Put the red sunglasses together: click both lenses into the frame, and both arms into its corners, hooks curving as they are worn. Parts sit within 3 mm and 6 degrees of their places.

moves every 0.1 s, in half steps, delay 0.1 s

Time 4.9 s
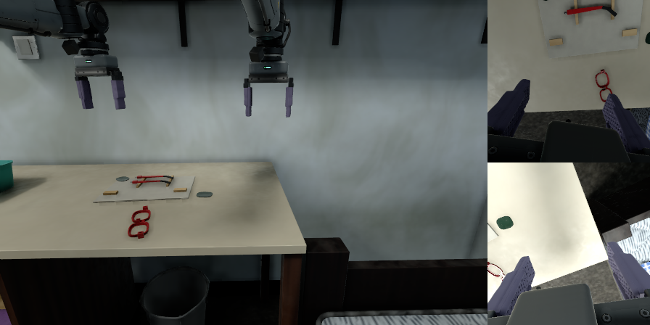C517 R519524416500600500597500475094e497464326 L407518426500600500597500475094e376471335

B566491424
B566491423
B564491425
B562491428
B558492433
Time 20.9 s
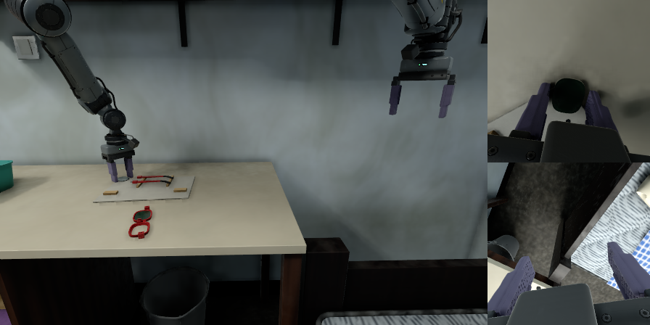C517 R606524407500600500570500429094e544464341 L387584460500600500560500580043e385462405

L500500500500500500497
hold
L500500500500500500497
hold
L500500500500500500497
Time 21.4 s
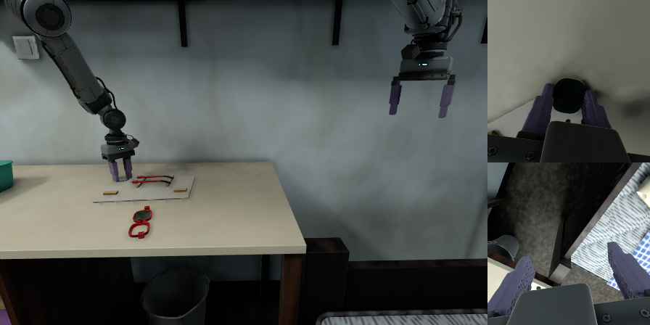C517 R606524407500600500570500429094e544464341 L387584460500600500560500580038e385462405

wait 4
L500488500
L502476498
L508466484500504500500
L520462462500508500500
L539472432500514500500
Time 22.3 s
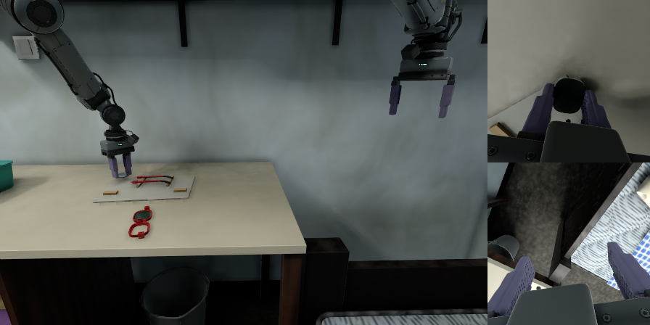C517 R606524407500600500570500429094e544464341 L388578458500600500562500579037e381459397

L553486411500520500500e479478430
L561496395500524498500
L563498393500524498500
L565498391500526500500
L565498393500526500500
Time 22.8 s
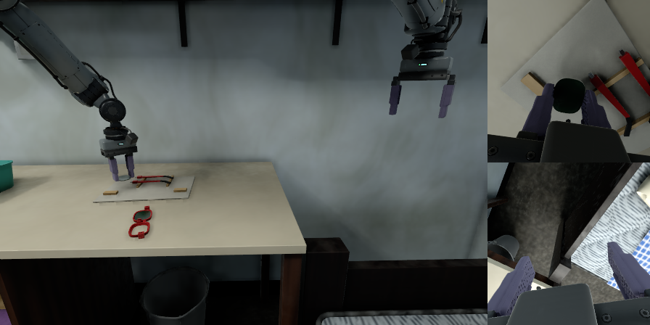C517 R606524407500600500570500429094e544463341 L401575435500600500575500566037e377454381

L563500393500524500500e490478460
L565500391500524500500e492480468
L565498391500524500500e498486472
L563498393500524500500
L563498393500526500500
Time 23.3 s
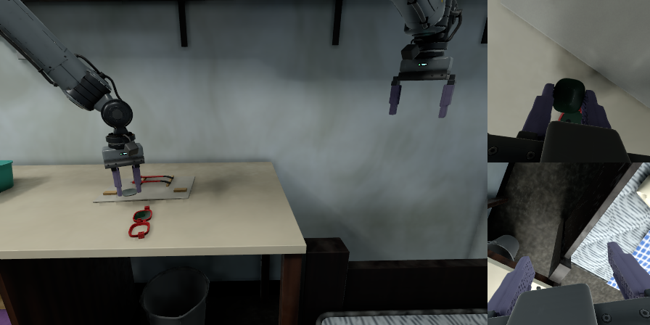C517 R606524407500600500570500429094e544463341 L420575405500600500588500547037e376449370

L561500397500524500500
L551506413500520500500
L539514434500516500500
L520516464
L510514486500502500500
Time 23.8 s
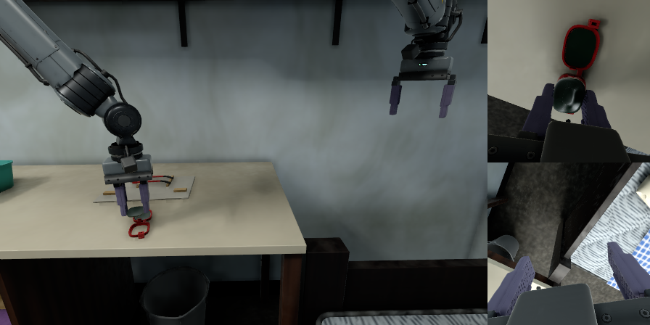C517 R606524406500600500570500429094e544463341 L435576378500600500596500527037e381451365

L502508496
L500504500
hold
hold
L500508500
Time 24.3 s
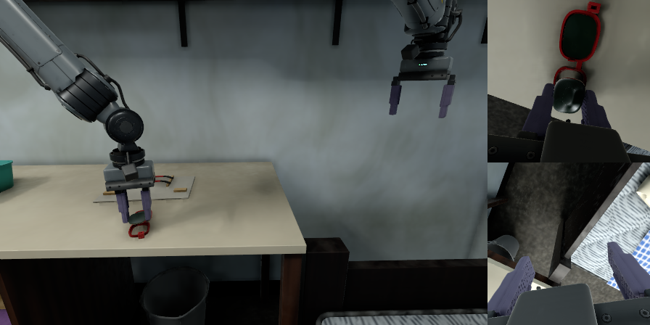C517 R606524407500600500570500429094e544463341 L436578377500600500596500526037e382452365

L500518500498500500500e506510510
L502524500
L500524502
L500518500
L500510500500500498507
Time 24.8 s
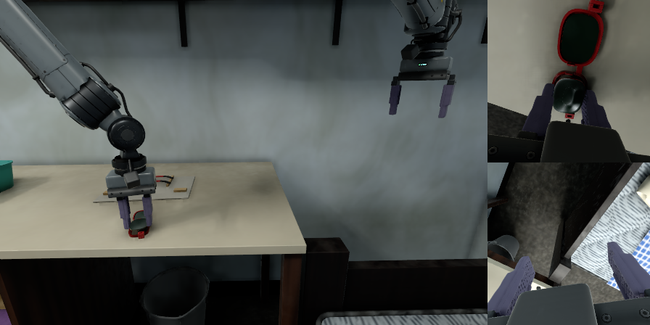C517 R606524407500600500570500429094e544464341 L436583378500600500596500526037e385454366

L500504500
L500502500500500500500
L500500500
hold
hold
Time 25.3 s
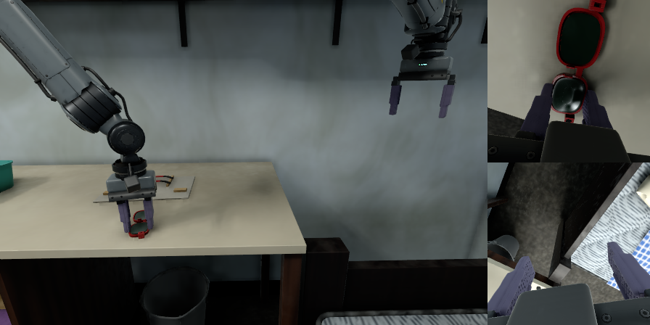C517 R606524407500600500570500429094e544464341 L436584378501600500596500526044e386455367

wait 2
L500498500
L500496500500500502460
L500496500500500502460
L500498500500500500460
hold
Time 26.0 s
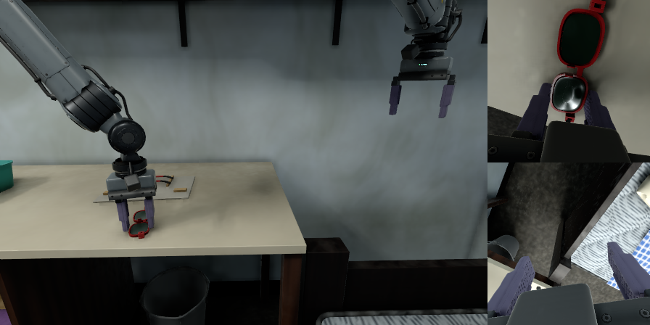C517 R606524407500600500570500429094e544464341 L436584378500600500596500526044e385455366

hold
L500500500500500500463
hold
hold
L500502500
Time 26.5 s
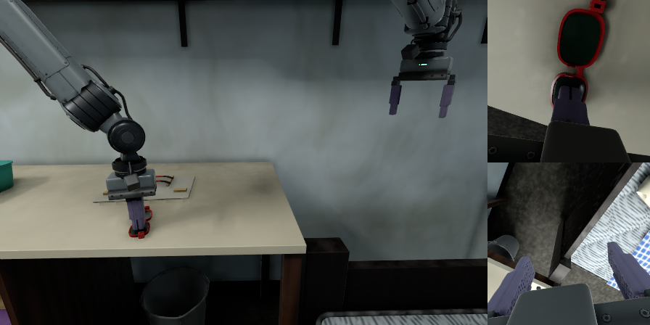C517 R606524407500600500570500429094e544464341 L436584378500600500596500526000e385455366

L500506500
L502508500
L502506500
hold
L500504500
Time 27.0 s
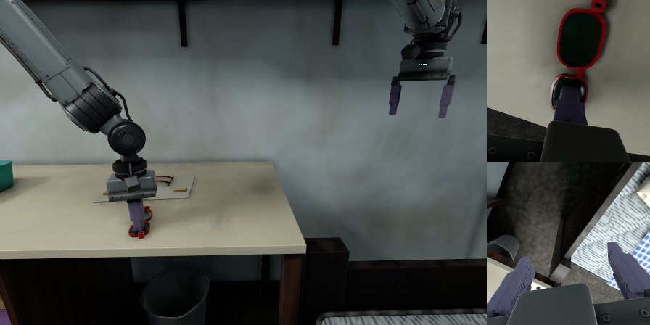C517 R606524407500600500570500429094e544464341 L436584378500600500596500526000e386455367

hold
hold
L500510500
L500516500
L500524502
L500530502
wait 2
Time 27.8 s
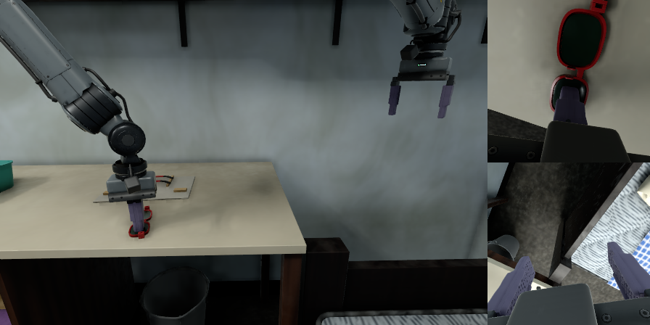C517 R606524407500600500570500429094e544463341 L436585378500600500596500526000e386455367

hold
L500518500
L500504502
L500480504500502500500
L498456510500506502532
L490452530498520510500
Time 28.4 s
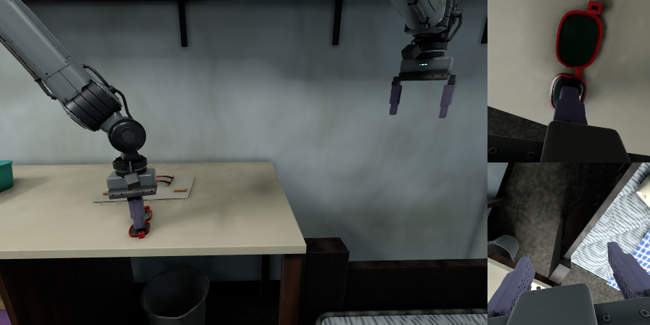C517 R606524407500600500570500429094e544464341 L436580379499600500597501524000e383453366

L483464556496536516500
L479480584494550520500e481514578
L475492600490560526500
L471496608486564528500
L471496608482564528500
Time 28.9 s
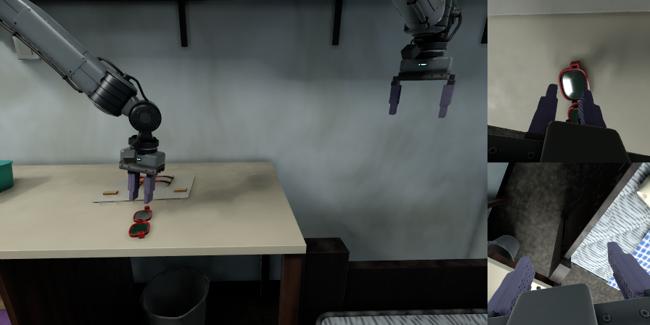C517 R606524407500600500570500429094e544463341 L430575398480598498596519482032e379456381

L469496608478562528500
L471496610476562528500
L473494610472560528500
L473494608468558528500
L473494606464556526500
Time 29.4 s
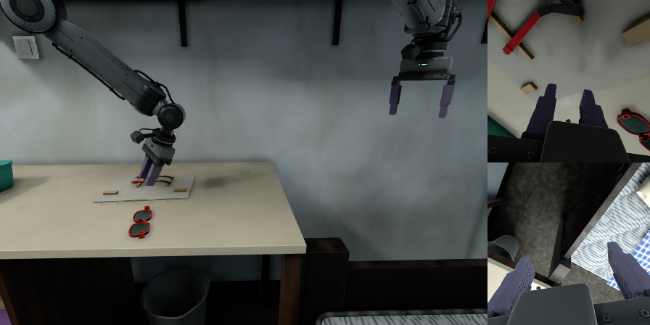C517 R606524407500600500570500429094e544463341 L422573429453588496561529426032e387463399

L473494606462556526500
L473494604462550526500
L477494594464544522500
L483494568472532516500
L488496542482520512500
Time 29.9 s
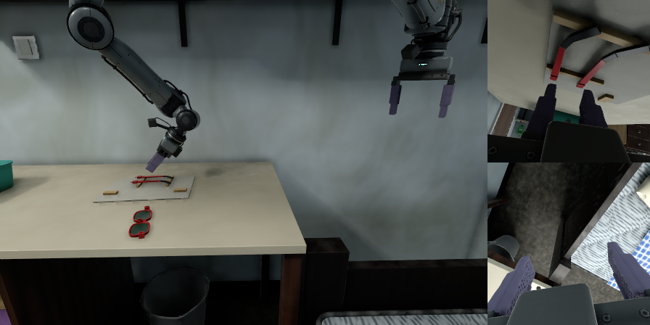C517 R606523407500600500570500429094e544463341 L414571458432573494513504401032e406467423

L494500518490510506500
L500500506
hold
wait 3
L500502498
hold
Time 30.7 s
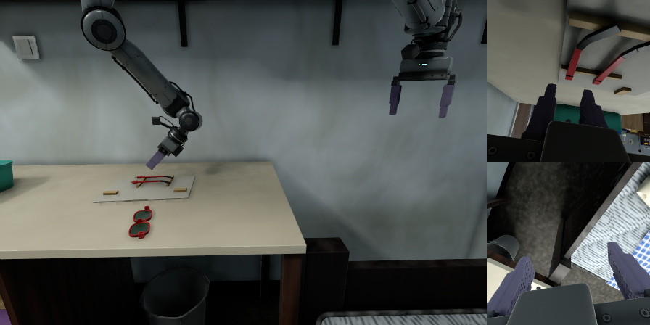C517 R606524407500600500570500429094e544463341 L414571460429571494508500400032e409467426

hold
hold
L488506498
L476514498
L462524498
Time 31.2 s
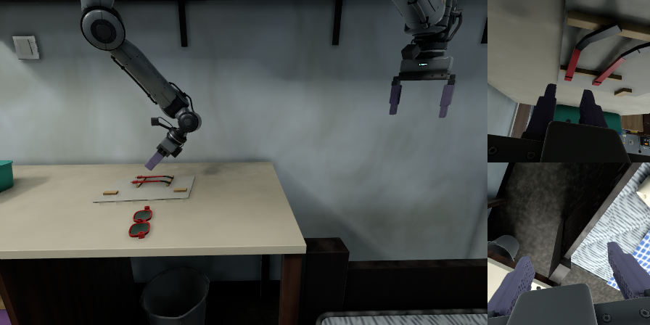C517 R606524407500600500570500429094e544463341 L411573459429571494508500400032e408467426

L456528497
L462530498500498500500
L474528496
L490520498
L496512500
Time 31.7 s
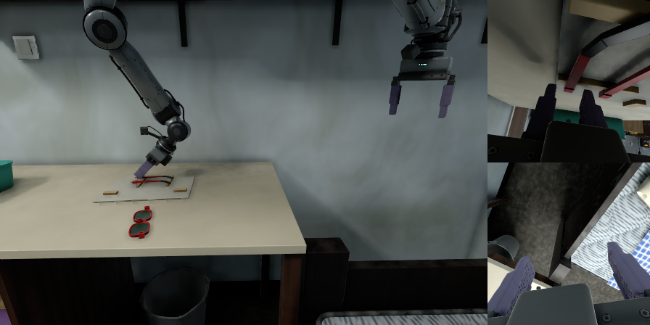C517 R606524407500600500570500429094e544463341 L403580459429570493509500400032e409466428

hold
hold
L500500500502500500468
hold
hold
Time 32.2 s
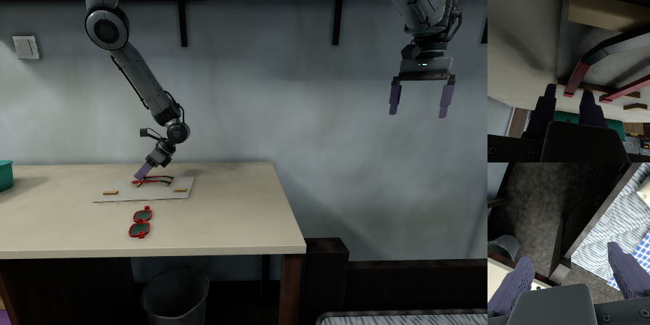C517 R606524407500600500570500429094e544463341 L402581459429571494509501400032e411466429

hold
hold
hold
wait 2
L500488500
L502474496498500498500
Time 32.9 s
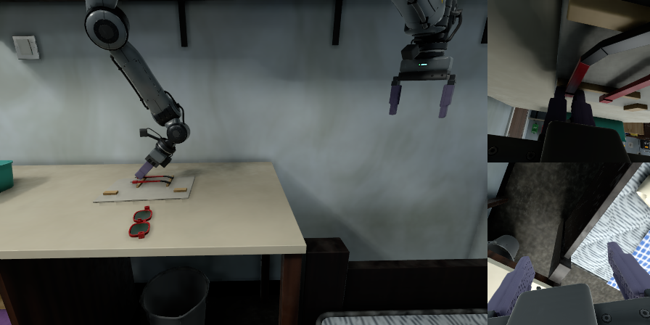C517 R606524407500600500570500429094e544463341 L402581459429571494509501400011e411466429

L506466482490504494500
L514464462478508490500
L525474436464514480500
L535490414454520471500
L539500400450524465500
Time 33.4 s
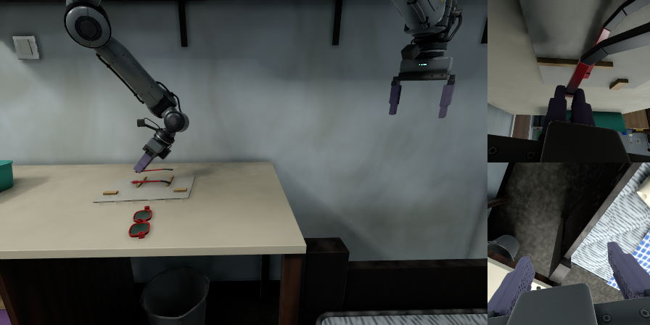C517 R606524407500600500570500429094e544463341 L406573451436576487502484401011e401466421

L543502394448526459500
L543502392451526455500
L543500394455528453500
L545500395459528452500
L545500395461528448500
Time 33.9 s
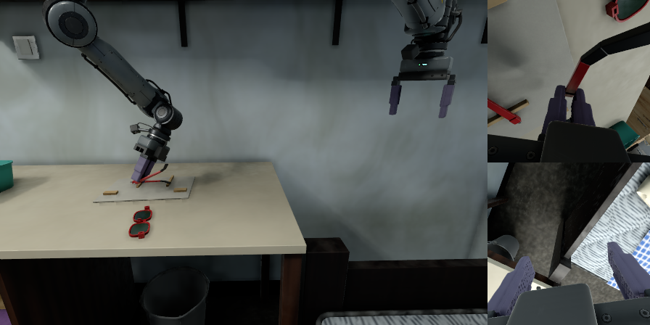C517 R606524407500600500570500429094e544463341 L417573422461585463464449421011e398467408

L545500395465528446500
L545498395469528442500
L547498395473528440500
L545498397477526438500
L545500401481526438500e486494462
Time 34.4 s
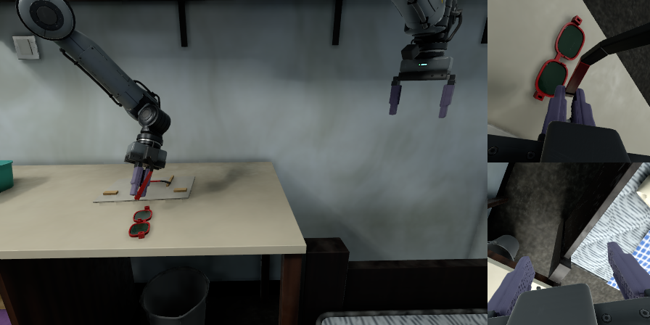C517 R606524407500600500570500429094e544463341 L431572391495581441418463456011e390465398

L543502406485522440500e496498466
L533510426491516454500e504500480
L521518454494510468500e512506492
L510520478498506482500e516508500
L504518494e514506504
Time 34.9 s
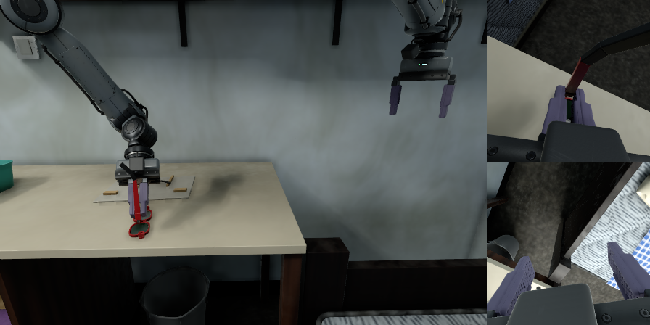C517 R606524407500600500570500429094e544463341 L439574372518571432404498473011e391465394

L500512498500500500500e508504504
hold
hold
L500500502
hold
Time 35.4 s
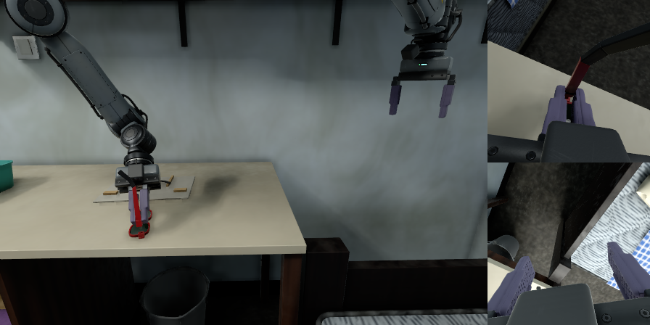C517 R606524407500600500570500429094e544463341 L440577371519571432404500473011e393466394

hold
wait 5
L500504500
L500508500
L500512500
L500512500
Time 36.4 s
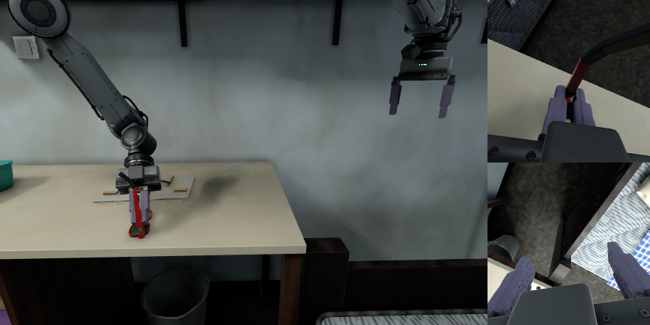C517 R606524407500600500570500429094e544463341 L440578371519571432404500473011e394466395

L500510500
L500506500
hold
L500502500
hold
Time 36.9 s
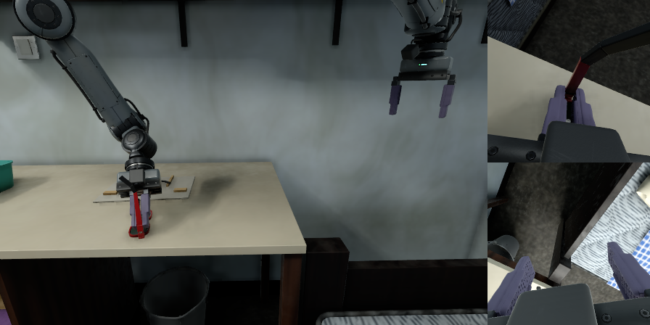C517 R606524407500600500570500429094e544463341 L440580371519571432404500473011e396467396

hold
L500502500
L498506500
L500510500
L500510500
L500512502
